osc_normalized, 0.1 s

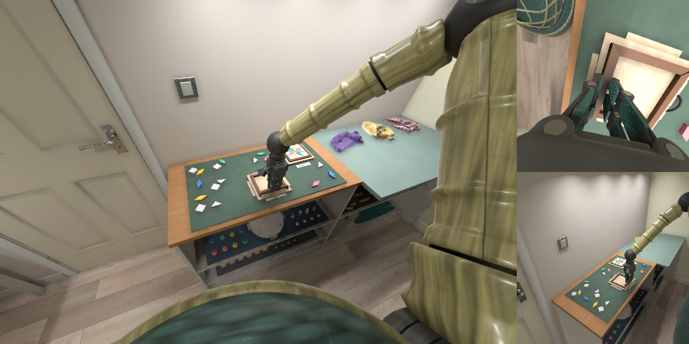R 644 -158 65, 0 0 -100, 98 22 0, 13. Base. Camera 132 -12 642, 73 -10 -68, -14 -99 0

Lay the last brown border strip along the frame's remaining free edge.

[-0.007, -0.005, -0.006, -0.014, 0.005, 0.003, 0.83, 0.000, 0.000, 0.000]
